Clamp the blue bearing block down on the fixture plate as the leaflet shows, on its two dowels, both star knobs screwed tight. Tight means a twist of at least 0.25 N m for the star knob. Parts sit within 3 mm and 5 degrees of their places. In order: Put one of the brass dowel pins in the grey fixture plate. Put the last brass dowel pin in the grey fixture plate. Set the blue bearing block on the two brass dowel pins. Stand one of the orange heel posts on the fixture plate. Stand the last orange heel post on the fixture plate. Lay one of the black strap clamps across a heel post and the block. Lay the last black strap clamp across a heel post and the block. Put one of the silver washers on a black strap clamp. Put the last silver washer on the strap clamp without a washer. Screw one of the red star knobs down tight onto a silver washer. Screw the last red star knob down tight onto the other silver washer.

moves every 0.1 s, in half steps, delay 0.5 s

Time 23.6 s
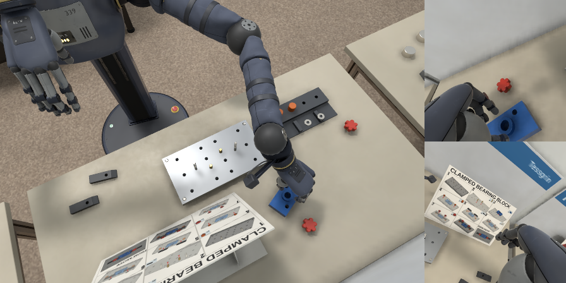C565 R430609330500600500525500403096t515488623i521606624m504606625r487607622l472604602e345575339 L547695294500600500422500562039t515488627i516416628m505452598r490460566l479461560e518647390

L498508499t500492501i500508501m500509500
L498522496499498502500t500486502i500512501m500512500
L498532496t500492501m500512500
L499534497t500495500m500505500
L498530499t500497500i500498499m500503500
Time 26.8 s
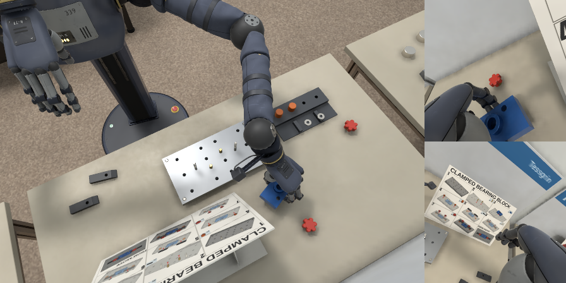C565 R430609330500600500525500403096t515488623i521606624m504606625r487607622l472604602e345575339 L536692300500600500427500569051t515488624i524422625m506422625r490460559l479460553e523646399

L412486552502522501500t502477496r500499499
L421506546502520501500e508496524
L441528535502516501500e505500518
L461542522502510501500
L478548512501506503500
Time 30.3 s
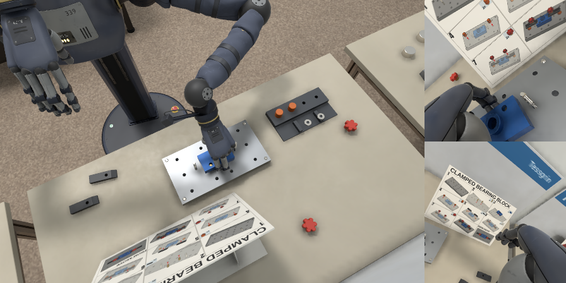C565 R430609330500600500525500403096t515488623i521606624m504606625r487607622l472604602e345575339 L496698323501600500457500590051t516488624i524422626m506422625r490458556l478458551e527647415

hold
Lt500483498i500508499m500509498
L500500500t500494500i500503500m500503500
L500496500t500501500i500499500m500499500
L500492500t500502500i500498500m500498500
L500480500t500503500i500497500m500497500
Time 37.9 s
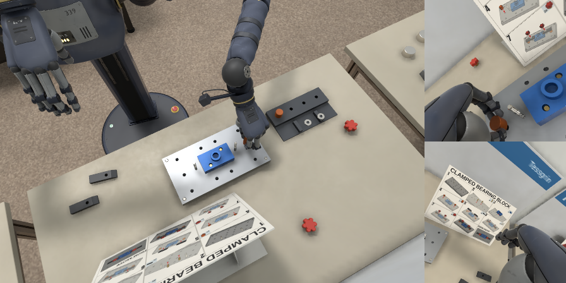C565 R430609330500600500525500403096t515488623i521606624m504606625r487607622l472604602e345575339 L520695336501600500456501590017t515469624i524438625m506436625r490457556l478459551e530637436

L499510502
L499508502
L500506500
L498504499
hold
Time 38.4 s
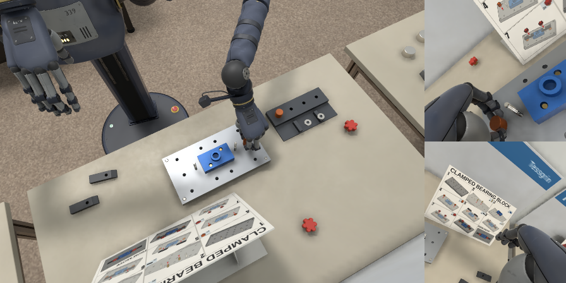C565 R430609330500600500525500403096t515488623i521606624m504606625r487607622l472604602e345575339 L520698336501600499456501590017t515469624i524438625m506436625r490457556l478459551e530637436

hold
Lt500492498i499503499m500505498
L500500500t500497500i500501500m500502500
L500496500t500501500i500499500m500499500
L500492500t500502500i500498500m500498500
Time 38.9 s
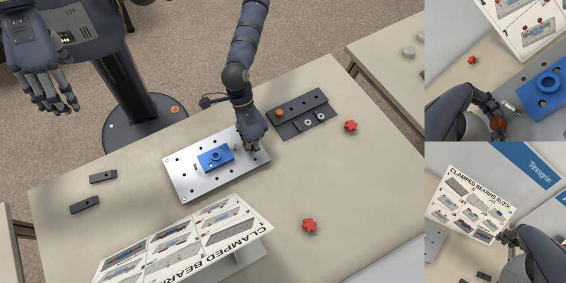C565 R430609330500600500525500403096t515488623i521606624m504606625r487607622l472604602e345575339 L520699336501600499456501590017t515469624i524438625m506436625r490457556l478459551e530638435

L500482500t500503500i500496500m500497500
L501470503t500504500i500495500m500496500
L509462511500502500500t500509500i500490500m500492500r500502504l500500503
L524458521500504500500r500501504l500501503
L545464540500508500500r500502507l501502506
L563476557502512501500
L572490565502512501500r500500503l500500503
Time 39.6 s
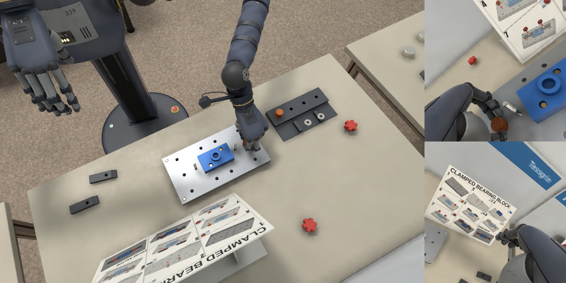C565 R430609330500600500525500403096t515488623i521606624m504606625r487607622l472604602e345575339 L520695336501600499456501590025t515473624i524434625m506433626r490457556l478459551e530637436

L573500568500512500500r500500502l500500502e484466564
L570514564500512500500r500500502
L561522556502510501500
L546530543502508501500r500500502l500500501
L528532526500506500500
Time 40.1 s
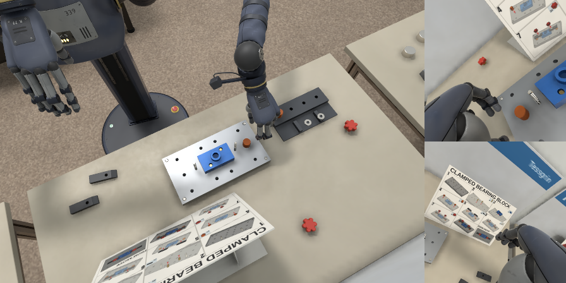C565 R430609330500600500525500403096t515488623i521606624m504606625r487607622l472604602e345575339 L531688346501600500463501593039t515480624i524426625m506426625r490459563l479461557e528627450

L514534512
L503534502
L498526499
L498516499
L500508500
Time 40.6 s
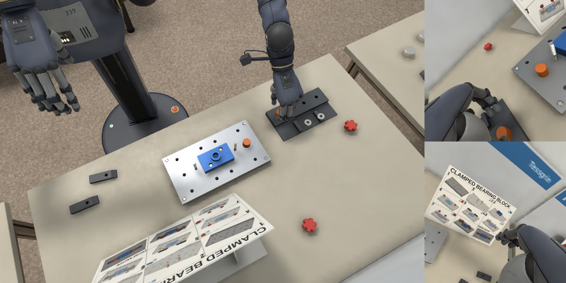C565 R430609330500600500525500403096t515488623i521606624m504606625r487607622l472604602e345575339 L547693361500600500472500596040t515481624i524426625m506426625r490459566l478461559e525622459

hold
hold
hold
Lt500492500i500508500m500509500
Lt500488500i500511500m500512500
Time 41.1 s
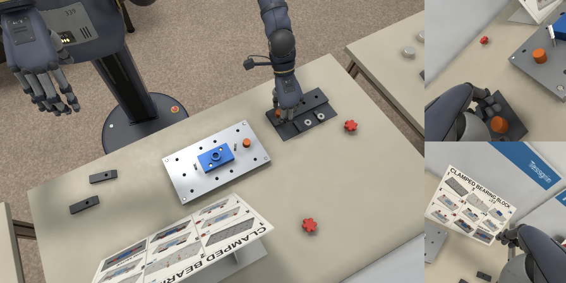C565 R430609330500600500525500403096t515488623i521606624m504606625r487607622l472604602e345575339 L548700362500600500472500596040t515481624i524426625m506426625r490459566l478461559e525623458

Lt500489500i500511500m500511500
Lt500497499i500501500m500502499r500500499
Lt501494498i499502499m500503498r500500497l501500498
Lt501490497i499503499m500504498
L500492500m500505498r500500497l501500497
L500476500i500504499m500505498r500500497
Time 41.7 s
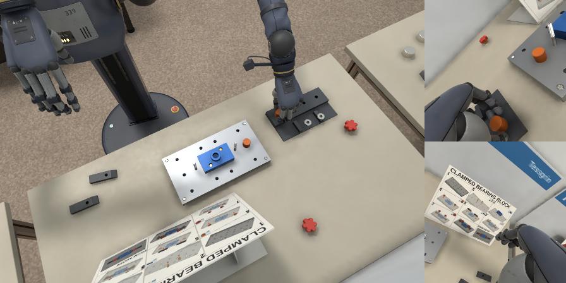C565 R430609330500600500525500403096t515488623i521606624m504606625r487607622l472604602e345575339 L548700362500600500472500596020t515471624i524436625m506436626r490459566l478461559e525623458

L491464496t500494499r500500497l501500498
L476458486500502500500i500503499m500505499r500500497l500500498
L457456471500504500500t500493498i499503499r500500497l500500498
L435452457500504500500t500491497i499504499m500505498l500500498
L421452449500504500500t500489497m499506498r500499497l500499498
